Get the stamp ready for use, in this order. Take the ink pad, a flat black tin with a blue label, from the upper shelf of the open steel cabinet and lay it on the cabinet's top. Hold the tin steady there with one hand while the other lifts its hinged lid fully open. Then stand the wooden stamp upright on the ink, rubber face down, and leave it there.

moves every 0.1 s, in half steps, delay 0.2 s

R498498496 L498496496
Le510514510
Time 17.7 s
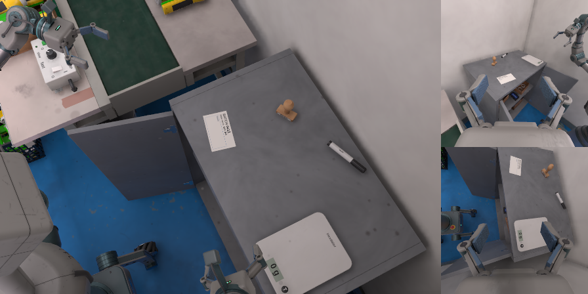C566 R496716281503574567591470530096e482745207 L410713413591511461462490408096e306746392

Le517532518
Le525542525
Le527540524
Le525534521
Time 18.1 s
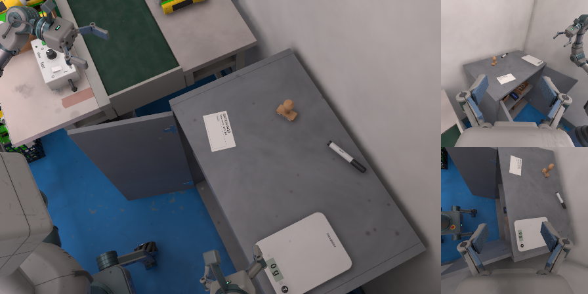C566 R496716281503575567591470530096e482745207 L410713414591511461462490408096e308752394

L499496494e523530517
Le522526516
Le521522514
Le521518514
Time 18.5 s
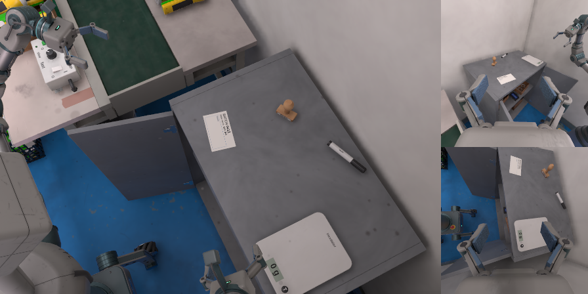C566 R496716281503575567591470530096e482745207 L410713413591511461462490408096e312758397

hold
Le515510510
L500496496
L500494496502500499500e515510510
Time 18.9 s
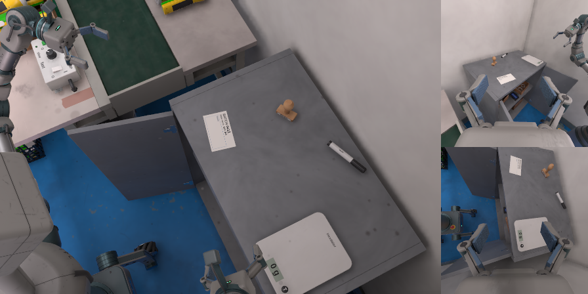C566 R496716281503575567591470530096e482745207 L410713413591511461462490408096e314761399

Le514508509
hold
hold
hold
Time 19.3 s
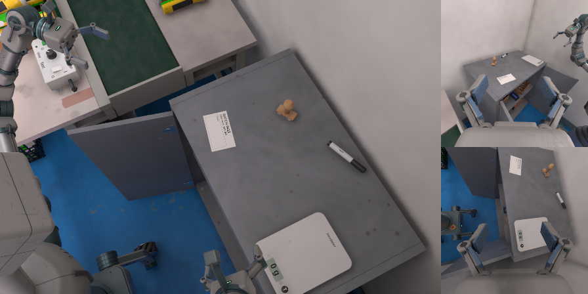C566 R496716281503575567591470530096e482745207 L410712413592511461462490408096e316763400

hold
L509510484503496505500
L522524468507490512500
L535538452508484519500
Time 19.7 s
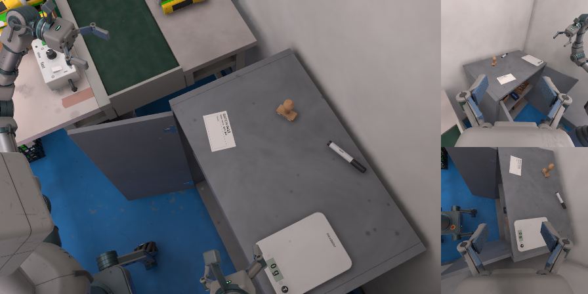C566 R496716281503575567591470530096e482745207 L411714412592513462463490408096e315763400

L547550439508480523500
L552558432509478525500
L553562429508476528500
L552562427506474528500
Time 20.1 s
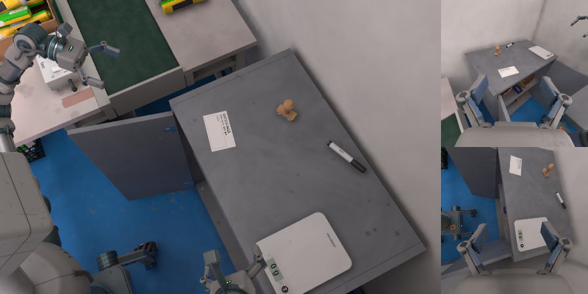C566 R496716281503575567591470530096e482745207 L421725401593529477478491403096e314763399

L551562425505474527500
L551562425502474526500
L551564425502472526500
L549562426502470524500e606488529
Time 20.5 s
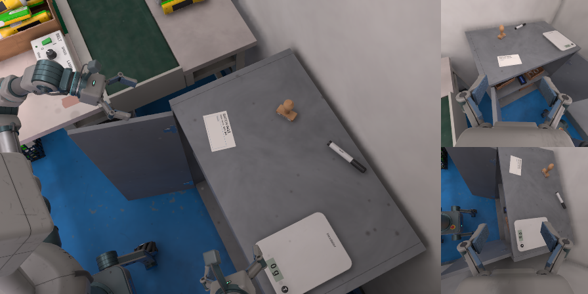C566 R496716281503575567591470530096e482745207 L433739385587548496500492400096e324761403

Re501500502 L546562425500468521500e618482521
L544562425499468519500e629480513
L543564427498468517500
L543566427497466515500
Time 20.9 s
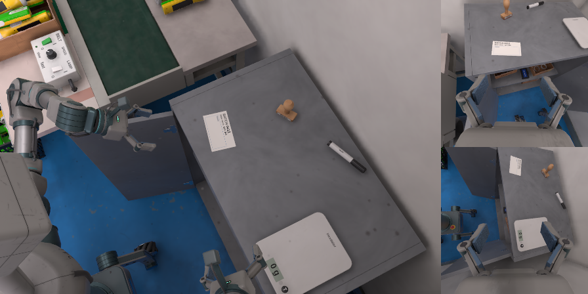C566 R496716280503575567591470530096e482745207 L443753370577562515524494403096e349757408

L539568425498466513500
L535568425498464508500e643490462
L533572426498464505500e628478452
L528576429503464501500e616460441
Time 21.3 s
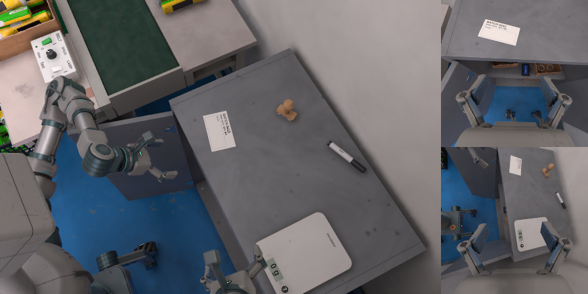C566 R496716281503575567591470530096e482745207 L453769354565569532548495413096e380754403

L524580435505464497500e609456428
L520584444510466493500e603462420
L517592455510472490500e592474417
L515596469512482489500e576482421
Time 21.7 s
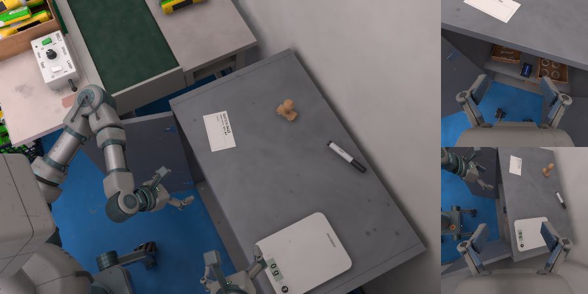C566 R496717280503575567591470530096e482745207 L459787340556566551570497428096e404746388

L517602482513490491500e565490427
L521604493508500494500e550498437
L526604502504508498500e535522463
L532602505499514503500
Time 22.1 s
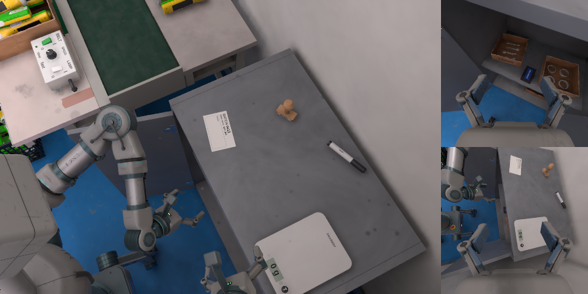C566 R497716280503574567591470530096e482745207 L464809336555556562575498434096e419743371

L535600506494518506492
L538602507491522509500
L543600509490524512500
L548598509488526516500
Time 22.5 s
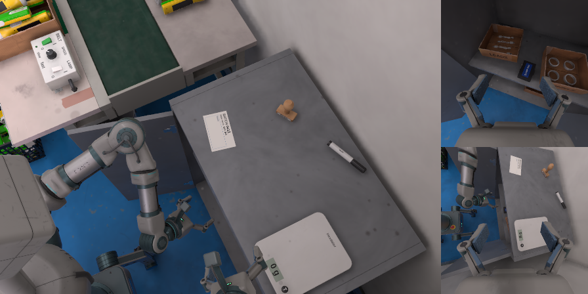C566 R497717280503574567591470530096e482745207 L474835337561560552565500424088e423754371

L548594506487528518500e492546515
L548592506485528519500e496540509
L548588504485526519500e494550510
L540572503487522518500e490556512
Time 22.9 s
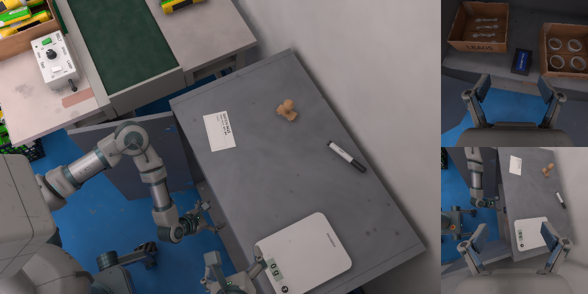C566 R496716280503574567591470530096e482745207 L484853338561570538552501415088e422764373

L529548503491518514500e492542506
L517528502493512508500
L510516502496506505500
hold
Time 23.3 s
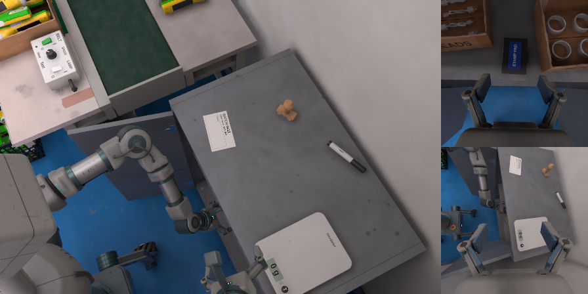C566 R496716280503574567591470530096e482745207 L491866339557578526541500409088e422772374

L500500500498502501500
hold
hold
hold
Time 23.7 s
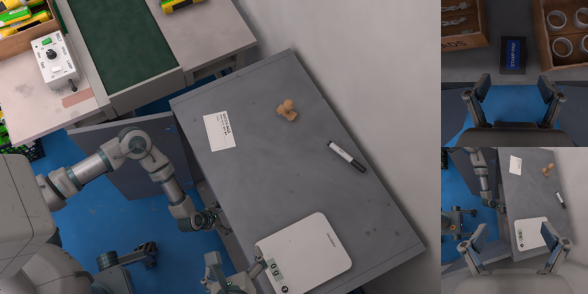C566 R496716280503574567591470530096e482745207 L492867339556579524539500408088e421773374

hold
L496494500
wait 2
L498496501
hold
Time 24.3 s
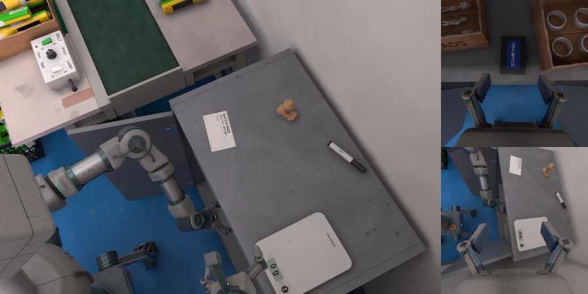C566 R497717280502574567591470530096e482745207 L491866339556579524539500408088e421773374

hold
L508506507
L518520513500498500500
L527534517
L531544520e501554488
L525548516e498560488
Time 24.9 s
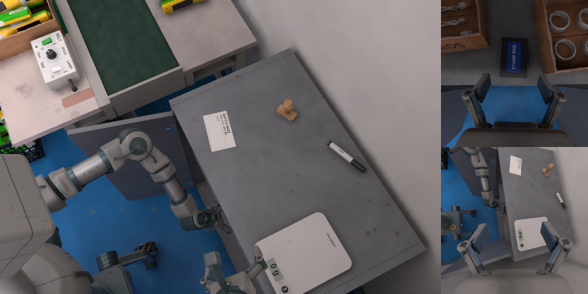C566 R497717280503574567591470530096e482745207 L495871342556579525540500408088e422776372

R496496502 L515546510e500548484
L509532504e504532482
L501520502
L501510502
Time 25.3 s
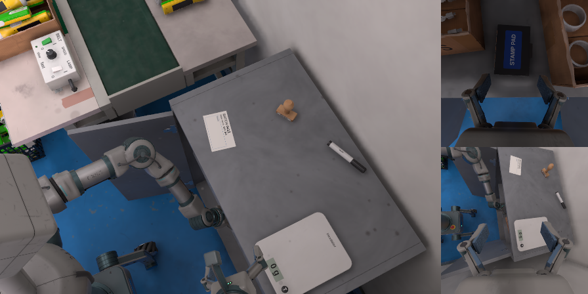C566 R497716280503574567591470530096e482745207 L500882344556579525540500408088e422786370

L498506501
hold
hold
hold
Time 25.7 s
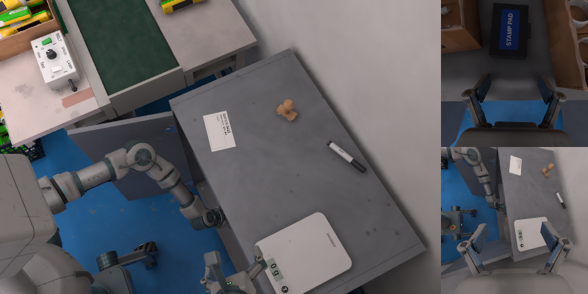C566 R497716280503574567591470530096e482745207 L500883344556579525540500408088e422788369

L510490515501500497497
L522486529
L534490534500502500500
L541498530500502500500
L539502522e513510473
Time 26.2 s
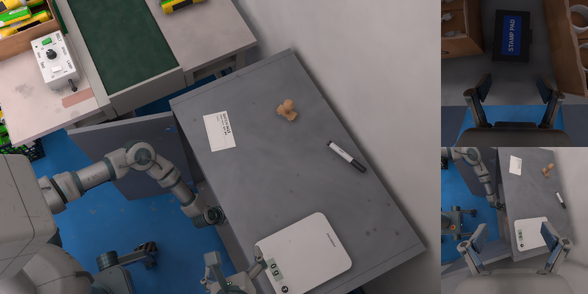C566 R497716280503574567591470530096e482745207 L503882348557579525540500408085e422787369

L529504516e513512473
L518502508e508512480
L507500505e504510486
L501498502499502498500
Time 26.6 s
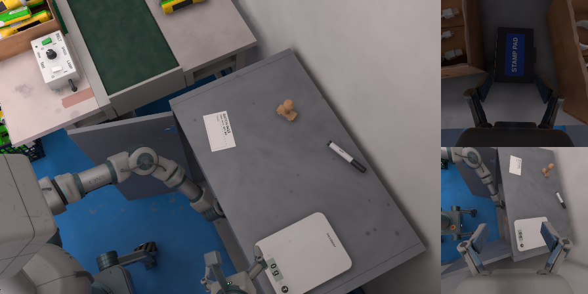C566 R497716280503574567591470530096e482745207 L511883353557579524539500408085e424789365

hold
hold
hold
L504498503500500500497
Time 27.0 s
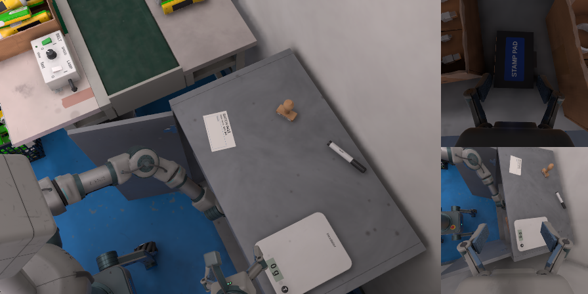C566 R496716280503574567591470530096e482745207 L512883353557578524538500408085e424789365

L508498507501500502500
L506496506e500514491
hold
hold
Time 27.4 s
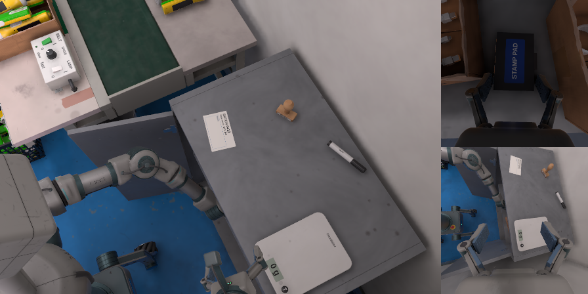C566 R497716280503574567591470530096e482745207 L514884354557579524538500408082e424790364

L497496499
hold
hold
R494498514495504503500e498486510 L497496499500500500460
R490498532488508507500e491466516 L496494500500500500460
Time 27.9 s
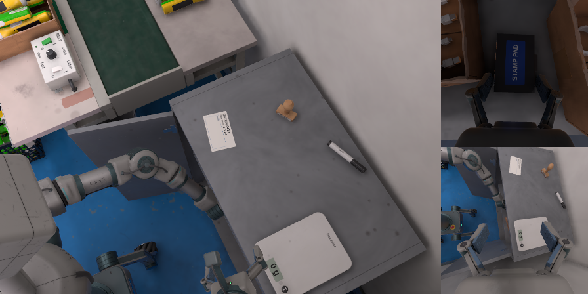C566 R497716280502574567591470530096e482745207 L514884354557579524538501408082e424790364

R486500550480512509500e485452526 L489478497498502501460
R482502560476516510500e480438540 L481460490498506501460
R483506566475522513500e476438549 L465450478498512505490
R485504565477526512500e472436554 L453440466496520509490
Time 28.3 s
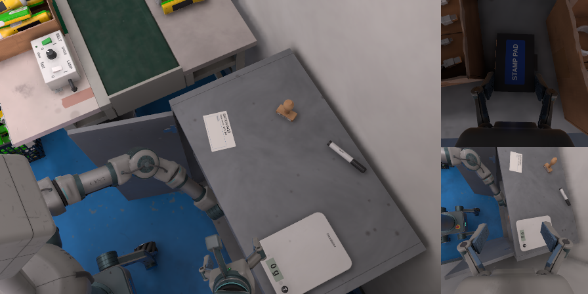C566 R495717288503581558594478526096e479734212 L512881353557579523537500407072e423787367

R484508559479530511500e471446552 L438434456496526514490e475452547
R484510554482532512500e474458553 L432432450498530513500e471454547
R487514552486532512500e474466550 L429432447498534513500e478444535
R489516547490534510500e477474546 L431426446498536513500e480432526
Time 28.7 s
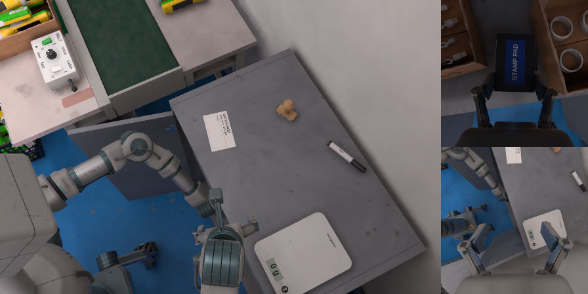C566 R492719301504591542599491509096e472722223 L502869345554583513522500403072e418775377

R487516539492536511500 L432424450499534512500e482432521
R488518533494536510460 L432422453500534509500e480434518
R491520530498536508460 L435420455499534507500e475434518
R491522525499536507460 L438416456500536504500e474432514
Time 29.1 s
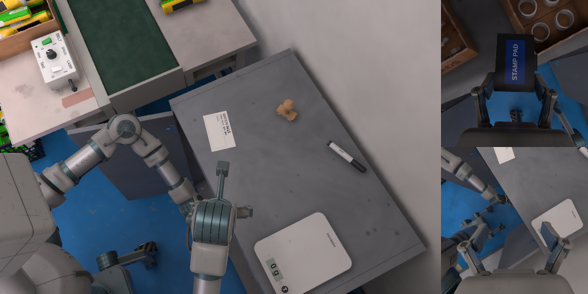C566 R490723311505594533599500483096e468718231 L487853334549587499497500400072e413760383

R492522520502536508460 L441414461499534503500e472434511
R492522515506536506463 L444408464498534501500e465436512
R492522511508536507500 L448406466499534498500e460440514
R493522508508536507500 L452402469498534496500e453440514
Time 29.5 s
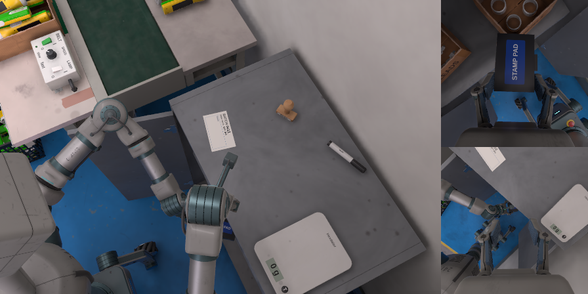C566 R489728317509595531590506457041e468719233 L474836326545588487472500404072e406746387

R494522506508536507500 L456398473497534495500e447442515
R497526504510536506500 L462398480494532492500e441460520
R498524501512536505500 L471390484492532489500e435468523
R495524498514536504500 L478388489491530487500
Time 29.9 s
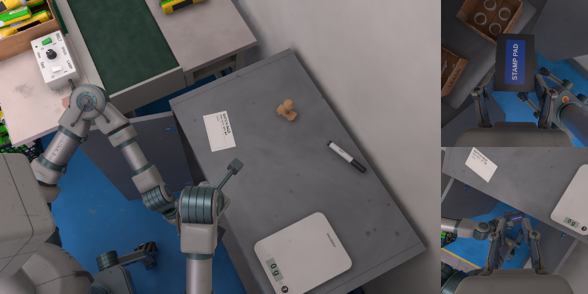C566 R488735319514593535572514433030e470720230 L464812319543586473447500415072e393734391

R496524497514534504500 L490386498489530488500
R500524496515534503500 L504390507486528487500
R500524496516534505500 L521394518484524486500
R498524492516534505500 L536400526486518487500
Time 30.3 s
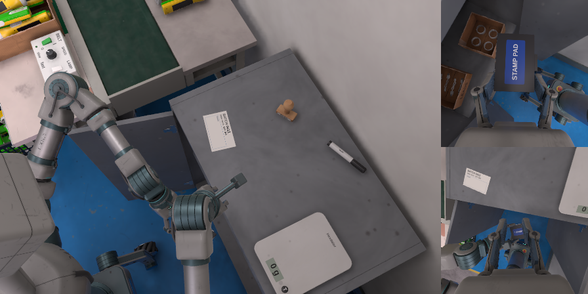C566 R487740320520590539555522419030e472722224 L461792319543580459432500427072e380733396

R500524491518534504500 L552416534487514489500e507520505
R502524490518534504500 L559438534491508491500e523514497
R501524488518532504500 L554460528e528506492
R499522489517530502500 L540476520499500498500
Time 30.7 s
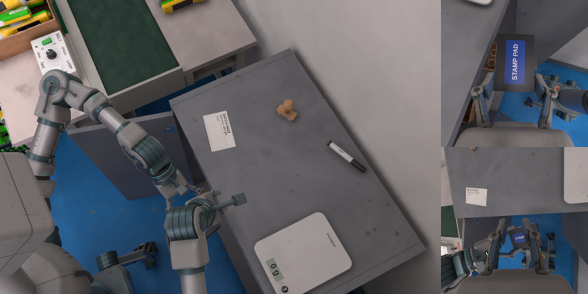C566 R488746319529585544532535412030e474724218 L469773326544572446423499437072e380737398

R499516489514526501500 L524486512
R498512492511518503500 L512494505
R499506494505510502500
hold
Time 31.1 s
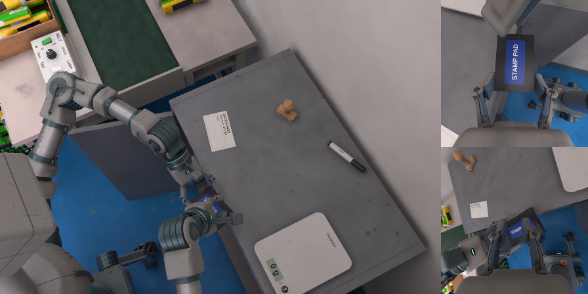C566 R488751317537580547513545412030e475725214 L477769330544571445422499437072e383737397

R496496497500500500500 L499496498
hold
R499498498
L498496496
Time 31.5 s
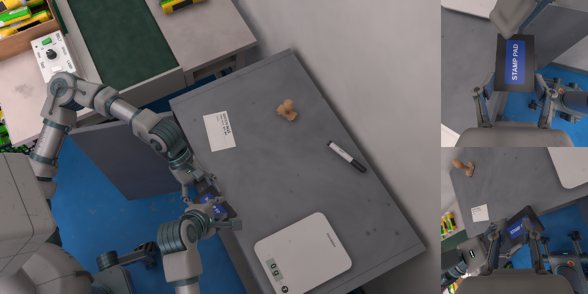C566 R488751317538580547510547412030e475725214 L478769330544571445422500437072e383737397

R498496496 L497496495
L499494494
hold
L498496496
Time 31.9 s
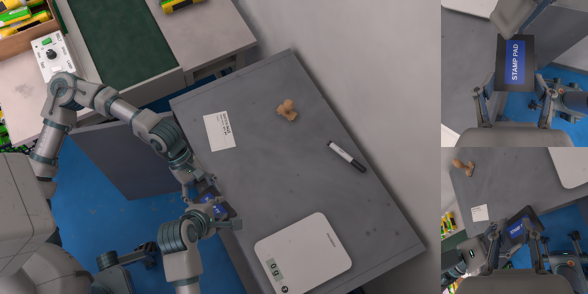C566 R488751317538580547510547412030e475725214 L478769330544571445422500437072e383737397

hold
hold
R500502496504506500500 L513496507
R501508493510512502500 L532494517502498499500
R503514489514520504500 L553496526503496501500
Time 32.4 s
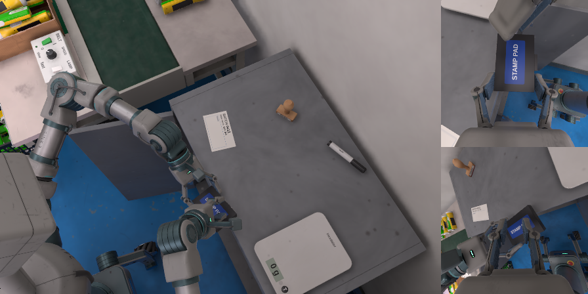C566 R488752317539579547508548413030e475725213 L479769330544571445422500437072e384737397

R502518487516526505500 L568500530506494503500
R501520488520528503500 L573508531509492504500
R502522490521530505500 L572514529510492506500e565498461
R502520490522530507500 L560524523508492507500e554500465
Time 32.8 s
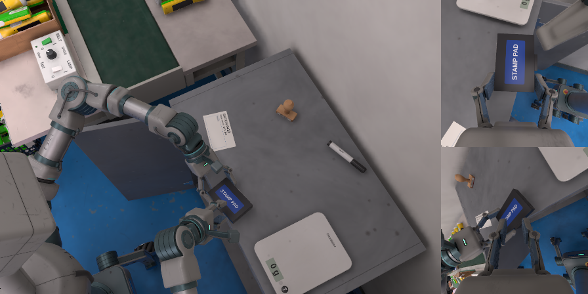C566 R489757315546574549489560421030e476727210 L494770338544575450425500434072e394738392

R501518493520528508500 L542528514507494505500
R500518496521528509500 L523528506505496502500
R502518499520528512500e505510504 L512522501
R502514504519526515500
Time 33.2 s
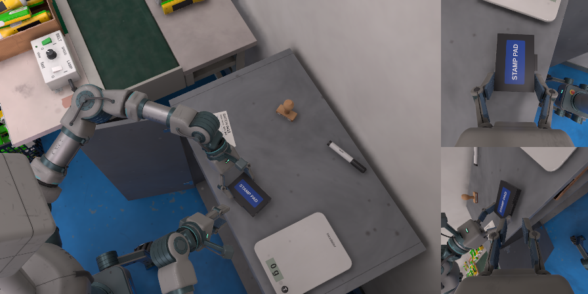C566 R489761314552569550472569433030e477730209 L502776341542578455427500431072e402738387

R500510509518524517500
R498506510512520518500 L496496497
R498502510508514514500
hold
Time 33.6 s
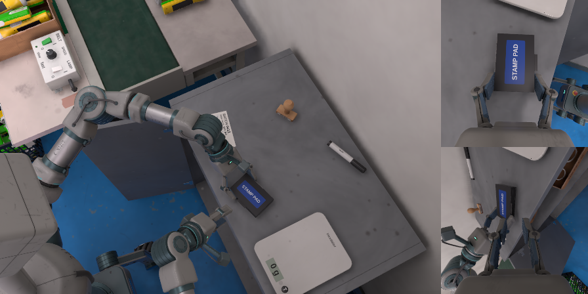C566 R490764315552570549453572449030e477731211 L503777341543578455427500431072e402739387

R498498501501502502500
hold
hold
hold
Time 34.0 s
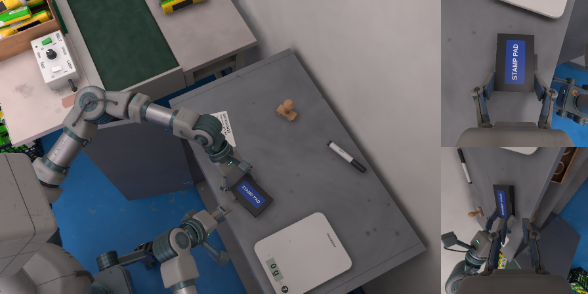C566 R490764316552571548449571452030e478731212 L503777341543578455427500431072e402739387

hold
R497496499 L498496501
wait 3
R498496496 L499498498
L499504498
L498508496
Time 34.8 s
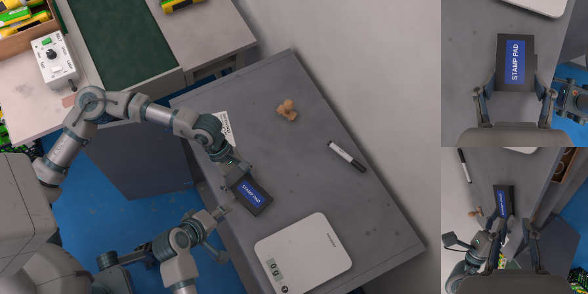C566 R490764316552571548449571452030e478731212 L503778341543578455427500431072e402739387

L496508497
L497508499
L497496499
hold
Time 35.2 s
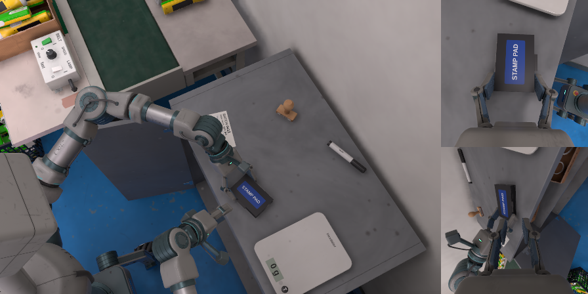C566 R490764316552571549449571452030e478731212 L503779341543578455427501431072e402740387

hold
hold
hold
hold
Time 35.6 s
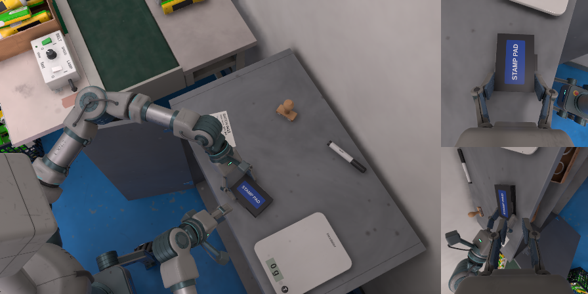C566 R490764316552571548449571452030e478731212 L503779341543578455427500431072e402740387

R510508506503500496500 L499496498500500500511
R525520516506500494500 L499496498502500499500
R536530526508500494500 L498496496505500497500
R541534530507500492500 L498492496510500493500
R533528523506500494500 L498490496510500490500
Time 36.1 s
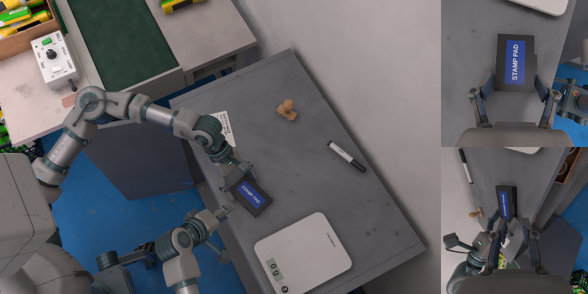C566 R494767319553568550450573454030e479735214 L503779341543579456427501431083e402740387

R520516516 L496490497509500491460
R511508508 L496494497504500495460
R505502504501500497500 L497496499502500499460
R501500502 L499496498500500500460
